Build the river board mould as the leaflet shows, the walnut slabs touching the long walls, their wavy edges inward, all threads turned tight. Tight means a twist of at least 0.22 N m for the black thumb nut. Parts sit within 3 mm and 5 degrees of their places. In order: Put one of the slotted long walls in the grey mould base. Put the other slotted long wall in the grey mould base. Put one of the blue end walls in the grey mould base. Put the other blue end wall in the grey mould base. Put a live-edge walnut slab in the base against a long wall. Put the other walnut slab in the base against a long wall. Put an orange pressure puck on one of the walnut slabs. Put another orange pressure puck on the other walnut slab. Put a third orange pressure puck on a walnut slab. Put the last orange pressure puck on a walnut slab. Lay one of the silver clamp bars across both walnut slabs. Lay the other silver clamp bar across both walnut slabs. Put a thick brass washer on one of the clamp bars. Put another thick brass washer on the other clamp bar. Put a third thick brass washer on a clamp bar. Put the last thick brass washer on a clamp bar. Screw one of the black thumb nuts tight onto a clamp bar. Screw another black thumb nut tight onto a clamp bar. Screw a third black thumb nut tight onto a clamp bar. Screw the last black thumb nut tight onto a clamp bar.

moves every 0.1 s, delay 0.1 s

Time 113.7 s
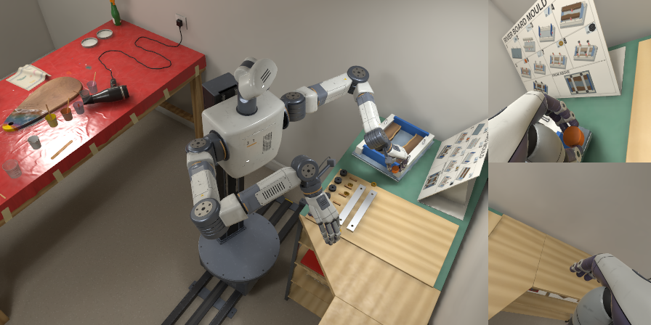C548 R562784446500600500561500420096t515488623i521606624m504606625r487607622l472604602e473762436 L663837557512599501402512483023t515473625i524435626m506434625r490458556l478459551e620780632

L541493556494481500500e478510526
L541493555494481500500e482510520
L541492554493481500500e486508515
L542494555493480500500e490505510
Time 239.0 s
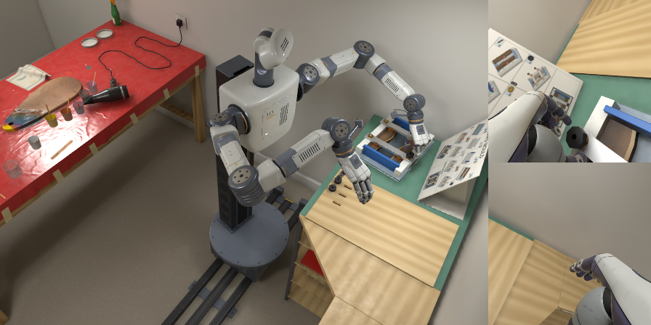C548 R589769474500600500568500427096t515488623i521606624m504606625r487607622l472604602e501746456 L683835578501600500472500596028t516483624i515424625m507457574r490459565l479461559e629768663

L444492484500526500500
L438503484500529501500r500501501
L435511483500530501500
L435512482500530501500
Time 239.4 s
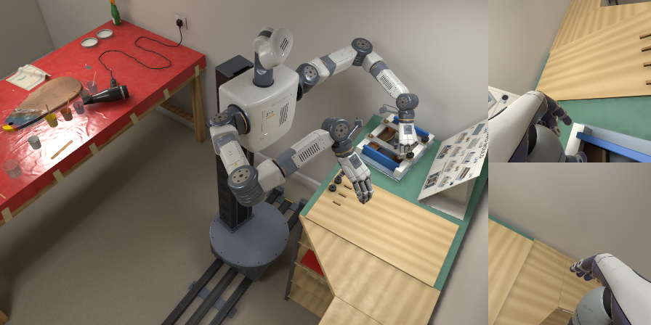C548 R588769474500600500568500427096t515488623i521606624m504606625r487607622l472604602e501746456 L663832572501600500504500600028t516483624i515424625m507457574r490460566l479461559e628766665

L435513482501530501500
L435513482501530501500
L435514482500531501500
L437513483500530501500e514516475
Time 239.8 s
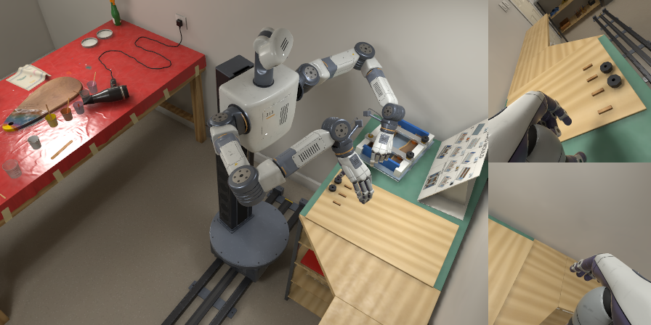C548 R588769474500600500568500427096t515488623i521606624m504606625r487607622l472604602e501746456 L636837565501600501546499589028t516483624i515424625m507457574r490460566l479461559e631770661

L439514483500528501500e515517470
L443514484500526500500
L455515488500521501500
L471514493500514501500
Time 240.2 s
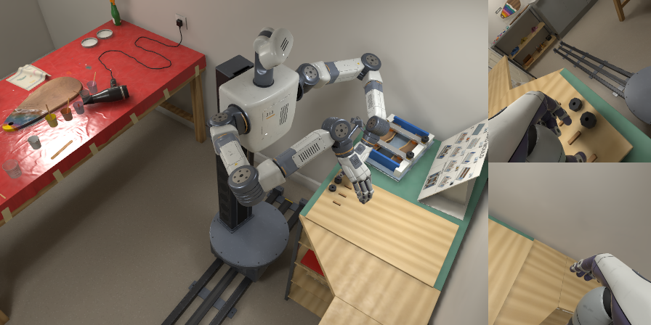C548 R589769474500600500568500427096t515488623i521606624m504606625r487607622l472604602e501746456 L611843557501600500577499563028t516483624i515424625m507457574r490460566l479461559e636777649

L486509497500507501500
L495503499
L500500500500500500500
hold
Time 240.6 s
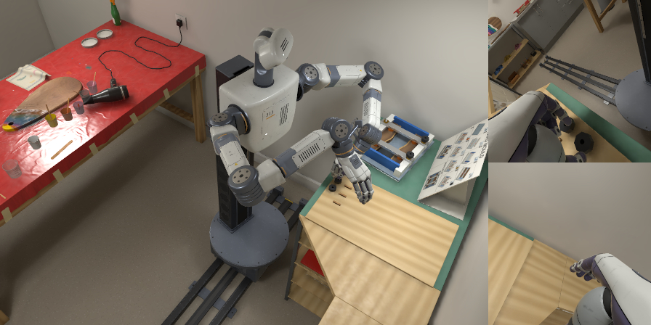C548 R589769474500600500568500427096t515488623i521606624m504606625r487607622l472604602e501746456 L603846555500600500585500552028t516483624i515424625m507457574r490460566l479461559e638781643

L500501499
L500508498500499500500
L501517497499498500500
L501523498
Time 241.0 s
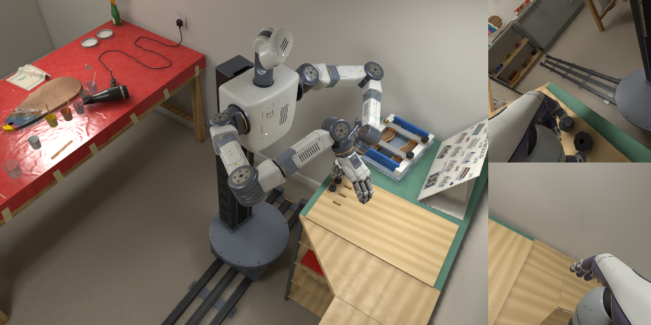C548 R588769474500600500568500427096t515488623i521606624m504606625r487607622l472604602e501746456 L603849555500600500585500553028t516483624i515424625m507457574r490460566l479461559e638782643

L501524499
L500517500
L500507500
hold
